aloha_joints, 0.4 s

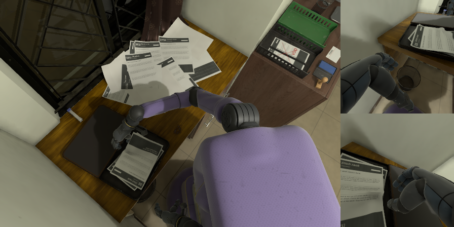R joints 16 43 -14 99 57 -57 -8, 496 -323 90, 2 14 -99, 91 40 7, 32, tips 17 16 106, 26 64 106, 7 64 106. L joints -10 1 -35 114 -2 -64 53, 309 -20 21, -15 -57 -81, -96 -10 25, 83, tips 17 11 104, 26 -92 107, 7 -92 107. Torso joints 361. Camera 364 -20 1124, -10 -39 -92, -99 13 6
[-0.179, 0.014, -0.605, 1.986, -0.043, -1.110, 0.923, 1.00, 0.017, 0.011, 0.104, 0.026, -0.092, 0.107, 0.007, -0.092, 0.107, 0.278, 0.754, -0.246, 1.727, 0.991, -1.000, -0.135, 0.39, 0.017, 0.016, 0.106, 0.026, 0.064, 0.106, 0.007, 0.064, 0.106, 0.361]

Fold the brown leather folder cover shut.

[-0.179, 0.014, -0.605, 1.987, -0.043, -1.111, 0.923, 1.00, 0.017, 0.011, 0.104, 0.026, -0.092, 0.107, 0.007, -0.092, 0.107, 0.156, 0.692, -0.066, 1.806, 0.738, -1.014, 0.331, 0.38, 0.016, 0.016, 0.106, 0.026, 0.064, 0.106, 0.007, 0.064, 0.106, 0.361]
